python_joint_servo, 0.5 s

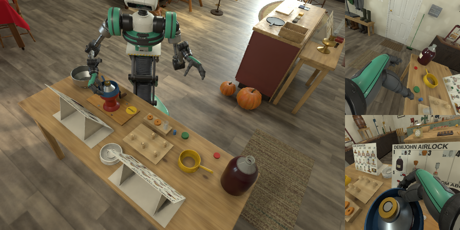R joints 4 39 0 118 36 -51 66, 537 -248 196, 41 62 -67, 86 -51 5, 0, tips 15 40 124, 24 52 125, 7 52 125, -10 43 56, -22 42 51. L joints 18 13 8 135 -14 -94 85, 498 353 340, 79 -14 -59, -17 -99 0, 96, tips 15 12 123, 21 -106 124, 4 -106 125, -13 -107 122, -28 -104 102. Torso joints 301. Base. Camera 1595 93 1182, -66 9 -74, 4 100 9
right.servo_j([0.067, 0.680, -0.006, 2.051, 0.627, -0.895, 1.146])
right.gripper.move(0.000)
right.move_thumb(0.015, 0.040, 0.124)
right.move_index(0.024, 0.052, 0.125)
right.move_middle(0.007, 0.052, 0.125)
right.move_ring(-0.010, 0.043, 0.056)
right.move_little(-0.022, 0.042, 0.051)
left.servo_j([0.320, 0.230, 0.143, 2.358, -0.239, -1.646, 1.491])
left.gripper.move(0.096)
left.move_thumb(0.015, 0.012, 0.123)
left.move_index(0.021, -0.106, 0.124)
left.move_middle(0.004, -0.106, 0.125)
left.move_ring(-0.013, -0.107, 0.122)
left.move_little(-0.028, -0.104, 0.102)
torso.move(0.301)
base.move(0.000, 0.000, 0.000)

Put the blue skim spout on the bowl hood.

right.servo_j([0.070, 0.680, -0.013, 2.041, 0.622, -0.894, 1.141])
right.move_thumb(0.016, 0.054, 0.119)
right.move_index(0.022, 0.049, 0.123)
right.move_middle(0.005, 0.041, 0.119)
right.move_ring(-0.010, 0.044, 0.055)
left.servo_j([0.322, 0.230, 0.141, 2.357, -0.240, -1.647, 1.491])
